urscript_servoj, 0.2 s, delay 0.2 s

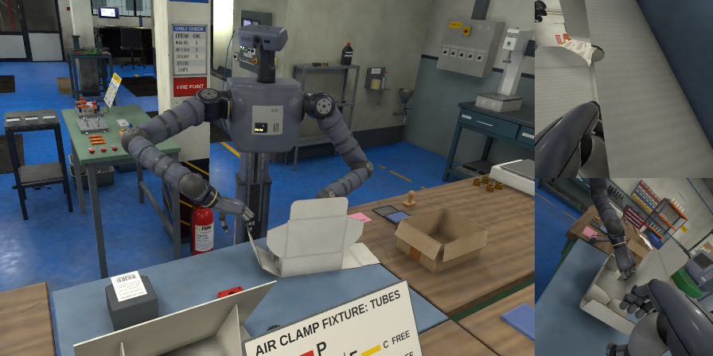R joints 67 55 -81 94 124 -56 -71, 487 -163 158, -1 23 -97, -2 97 23, 52, tips 15 14 124, 21 79 125, 4 81 126, -12 80 122, -27 82 109. L joints 13 39 -49 111 -9 -45 -7, 516 164 40, 66 37 -65, -49 87 -1, 0, tips 15 -38 103, 19 -53 108, 7 -45 62, -10 -43 56, -22 -41 51. Torso joints 814. Base. Camera 1613 -344 851, -89 21 -41, 20 98 6
servoj([1.1638, 0.9586, -1.4106, 1.6362, 2.1593, -0.9767, -1.2443]) # right
rq_move(118) # right
set_thumb([0.015, 0.014, 0.124]) # right
set_index([0.021, 0.079, 0.125]) # right
set_middle([0.004, 0.081, 0.126]) # right
set_ring([-0.012, 0.080, 0.122]) # right
set_little([-0.027, 0.082, 0.109]) # right
servoj([0.2305, 0.6842, -0.8570, 1.9410, -0.1602, -0.7841, -0.1247]) # left
rq_move(255) # left
set_thumb([0.015, -0.038, 0.103]) # left
set_index([0.019, -0.053, 0.108]) # left
set_middle([0.007, -0.045, 0.062]) # left
set_ring([-0.010, -0.043, 0.056]) # left
set_little([-0.022, -0.041, 0.051]) # left
set_torso([0.814])
set_base([0.000, 0.000, 0.0000])

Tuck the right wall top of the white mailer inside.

servoj([1.1109, 0.9512, -1.3648, 1.5209, 2.2488, -1.0657, -1.4152]) # right
rq_move(122) # right
set_index([0.021, 0.080, 0.125]) # right
set_middle([0.004, 0.080, 0.126]) # right
set_ring([-0.012, 0.081, 0.122]) # right
servoj([0.2263, 0.6781, -0.8590, 1.8955, -0.1705, -0.7570, -0.1189]) # left
set_thumb([0.020, -0.055, 0.094]) # left
set_index([0.023, -0.035, 0.095]) # left
set_middle([0.007, -0.045, 0.063]) # left
set_little([-0.021, -0.041, 0.051]) # left
set_torso([0.813])
